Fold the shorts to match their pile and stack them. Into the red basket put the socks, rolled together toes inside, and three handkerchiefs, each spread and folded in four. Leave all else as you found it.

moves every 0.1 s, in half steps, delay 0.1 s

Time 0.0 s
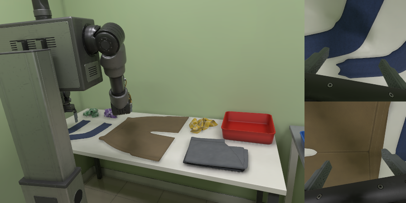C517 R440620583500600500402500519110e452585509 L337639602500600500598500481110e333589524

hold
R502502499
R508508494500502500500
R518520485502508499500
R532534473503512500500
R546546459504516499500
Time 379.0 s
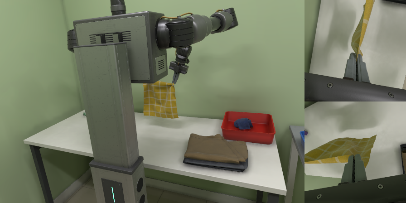C517 R529577582469594514585534461002e595490535 L479577605531594486459500409002e399517611

hold
hold
hold
hold
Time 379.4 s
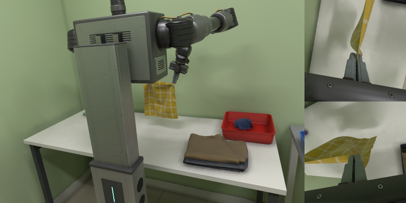C517 R529577582469594514585534461002e595490535 L479577605531594486459500409002e399517611

hold
hold
hold
hold
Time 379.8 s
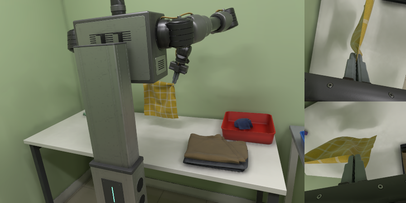C517 R529577582469594514585534461002e595490535 L479577605531594486459500409002e399517611

hold
hold
hold
hold
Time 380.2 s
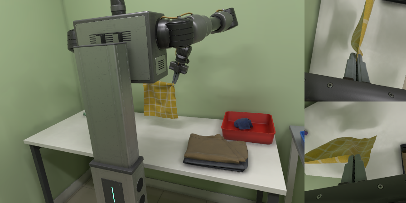C517 R529577582469594514585534461002e595490535 L479577605531594486459500409002e399517611

hold
hold
hold
hold
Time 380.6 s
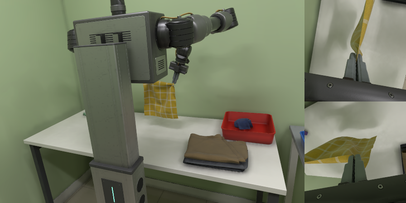C517 R529577582469594514585534461002e595490535 L479577605531594486459500409002e399517611

R499502496 L499500496
R489508475500500503500 L488508476499500496500e477494498
R480516454502500506500 L478516456498500494500e458490496
R474520441504500507500 L470520442496500493500e448488494
R473522437504500507500 L469520435495500491500e450488493
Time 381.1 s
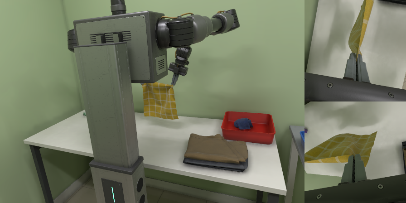C517 R526579576467593515584537461002e597491534 L477579599533593485459500409002e395516611

R473522437504500507500 L470520436495500491500e450500490
R474524438504500507500 L470522439495500491500e454518486
R473524439504500507500 L470524439495500491500e455528483
R474522441504500507500 L470524439495500491500
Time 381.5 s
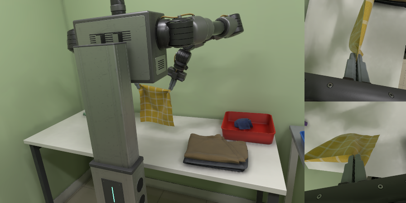C517 R520584563461590518582543462002e601499530 L471584586539590483459501409002e384518608

R473524437504500507500 L467524436
R474524435502500506500e507536489 L467524436496500495500
R474526435501500504500e503536495 L469524438496502495500
R474526438501500504500e499540496 L469526438496500495500
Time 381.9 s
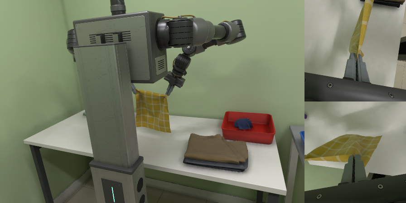C517 R515589550457588520580547463002e603507528 L465589574543588481459500409002e377524605

R474526438501500504500e499546493 L467526439498500494500
R477526441501500504500e501546492 L470524442
R485516460e500532494 L479514463
L490506482499500498500
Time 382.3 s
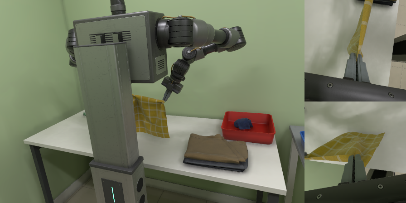C517 R510593541454587521578550464002e603514527 L460593564545587480459500409002e373529602

hold
L497500503
hold
hold
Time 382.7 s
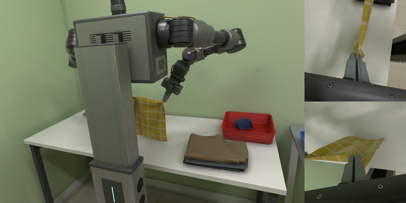C517 R510593540454586521578550463002e602516526 L460593563546586479459500409002e372530601

hold
hold
R504502499
hold
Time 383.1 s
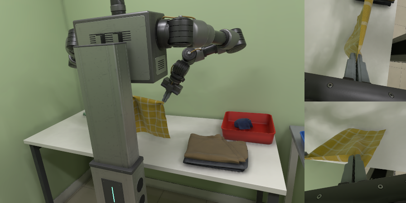C517 R510593540454586521578550464002e603516526 L460593562546586479459500409002e372530601

hold
hold
hold
hold
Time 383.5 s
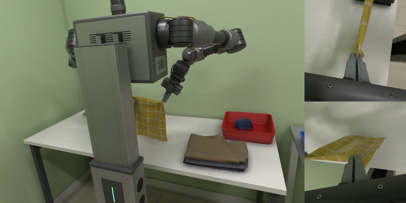C517 R510593539454586521578550464002e603516526 L460593562546586479459500409002e372530601

hold
hold
hold
hold
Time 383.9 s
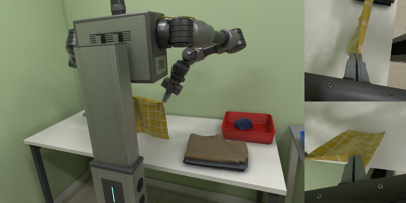C517 R510593540454586521578550464002e603516526 L460593562546586479459500409002e372530601

hold
hold
hold
hold
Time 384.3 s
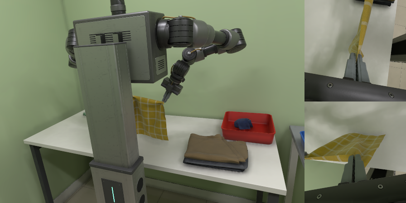C517 R510593539454586521578550464002e603516526 L460593562546586479459500409002e372530601

hold
hold
hold
hold
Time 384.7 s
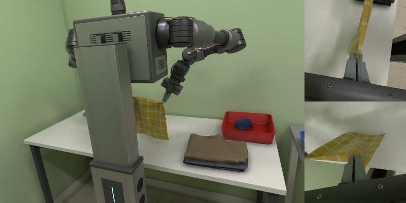C517 R510593539454586521578550464002e603516526 L460593562546586479459500409002e372530601

hold
hold
hold
hold
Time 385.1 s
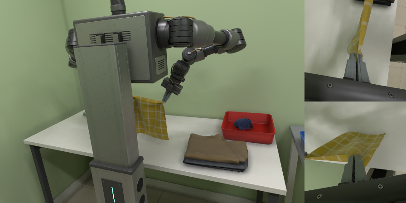C517 R510593540454586521578550464002e603516526 L460593562546586479459500409002e372530601

hold
hold
hold
hold
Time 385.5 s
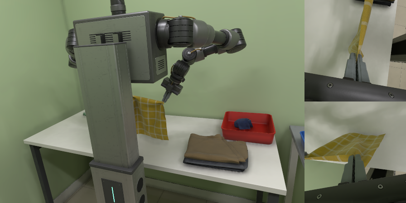C517 R510593539454586521578550464002e603516526 L460593562546586479459500409002e372530601

hold
hold
hold
hold
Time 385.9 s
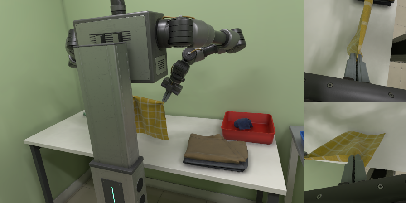C517 R510593540454586521578550464002e603516526 L460593562546586479459500409002e372530601

hold
hold
R504504502 L498504504
R510526512 L503524516
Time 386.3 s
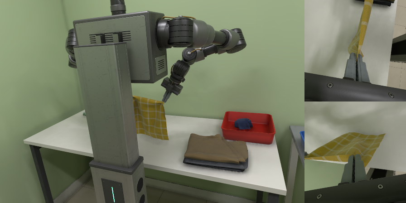C517 R510593540454586521578550464002e603516526 L460593562546586479459500409002e372530601

R518548527 L510546528501500502500
R525556542498500494500 L518554543502500506500
R528550552497500490500 L522550554505500509500
R530546558494500487500 L525546560506500510500
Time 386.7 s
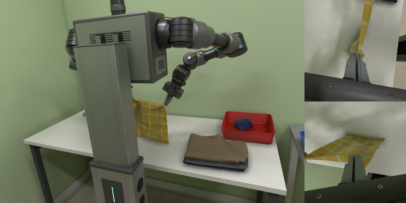C517 R512601545456587520579549463002e603521523 L462601568544588480458500409002e373534600

R530546558494500487500 L522546560506500510500
R529548556494500487500e478500529 L521546556506500510500
R528554552495500488500e475504529 L521550553505500512500
R527554551495500488500e473510527 L521552550505500512500
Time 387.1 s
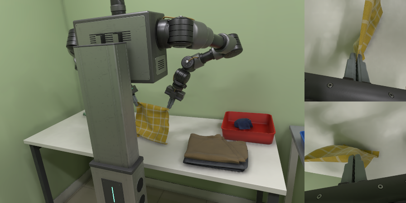C517 R517611556462591517583541462002e599522528 L467611579538591483458500409002e381536602

R527556551497500490500e472518523 L520556551506498510500
R526554549497500490500 L520554551505498509500
R526554549495500488500 L520554551505500509500
R526554549495500488500 L520554549505500509500
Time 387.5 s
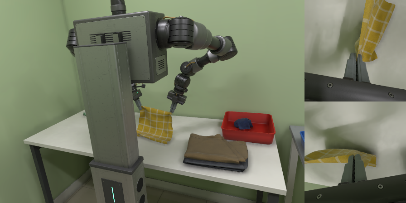C517 R522621566468594514585535461002e594525533 L472621589531594485459499409002e390540603

R526554549495500488500 L520554549506500510500
R527552548497500490500 L519552547505500509500
R524548548496500493500 L519548547504500507500e550508500
R523548546498500494500 L519548544505500506500e548508499
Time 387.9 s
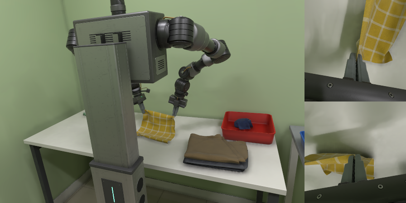C517 R527632575474596511587528460002e587529538 L476632599526596487458499409002e400543603

R522548544499500493500 L519546544505500506500
R523548543498500491500 L519546544505500506500
R522548544496500493500 L519546544502498506500
R523546546496500493500 L519548544502498506500
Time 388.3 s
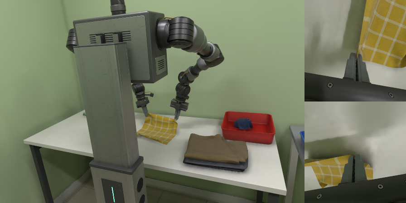C517 R531641584478597510588524460002e580534541 L480641607522597490458500409002e410545602

R522546544499500493500 L519548544504500505500
R523544546499500493500 L520544546504500505500
R526542549498502494500 L523540549504500505500
R524538548498502494500 L521536547502500506500
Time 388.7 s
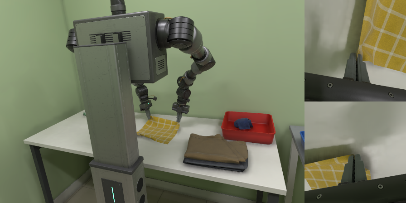C517 R535650593482598508589520460002e569539545 L484650616519598491459499409002e423548599

R522534544 L518536543502500506500
R514524532499500496500 L513524534504500505500
R510512518500500497500 L508512519
Le515498493
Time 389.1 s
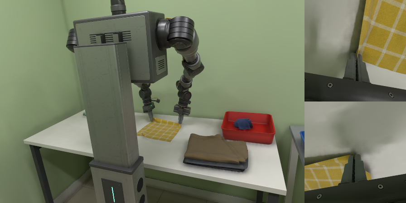C517 R538656600484598506589518459002e554546548 L487656624516598492458499409002e444550591

L500500503
hold
L498500501
hold
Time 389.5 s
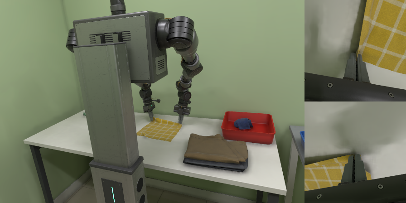C517 R538656601484598507589517459002e552546548 L487656624516599493458500409002e447550589

R500500500
hold
R500498497 L497500497
R495486488505500496500 L494488487502500499500
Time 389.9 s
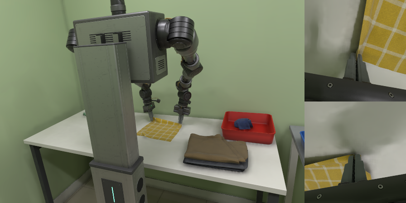C517 R538656601484598507589517459002e553546548 L487656624515599493458500409002e446550590

R492466481512500493500 L490468482506500498500e394500545
R487450475516500491500e599464477 L487448482509500495500e378498545
R483444470519500492500e587468474 L488442479509500495500
R479450463519500492500e569472476 L483446470510500494500
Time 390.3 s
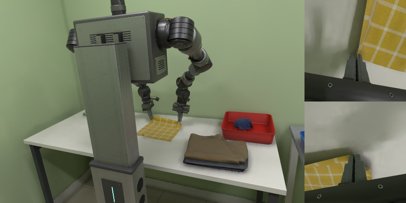C517 R537650597489598515590517460002e565541546 L485650621517598497458504409002e430550596

R477456454521500490500e558480475 L479454460512500493500
R472460448524500491500e548486476 L473460452512500493500
R471462446524500491500 L472462451512500493500
R469472445522500489500 L470472449513500494500
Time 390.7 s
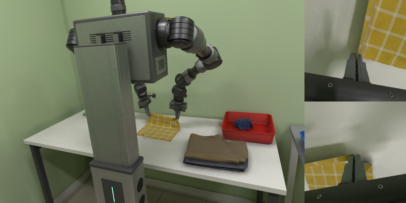C517 R531640587495595532591517463002e579536540 L481640612522597506459515410002e409549600

R470488442522500489500 L472486448513500494500
R470500439522500489500 L472498445513500494500
R470504439522500489500 L469502445513500494500
R470512442522500489500 L472508448515500493500
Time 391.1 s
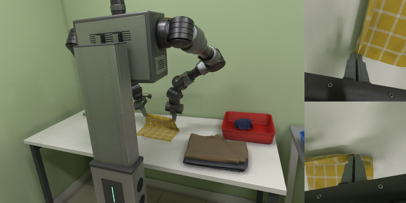C517 R526638577501590544592516465002e581540538 L476638603525596514460524412002e400550598

R468522443524500488500e473540496 L472520451515500493500
R471530446524500488500e455532512 L472530451515500493500
R470532449522500489500 L473532452513500494500
R481524461516500491500 L480524464509500495500
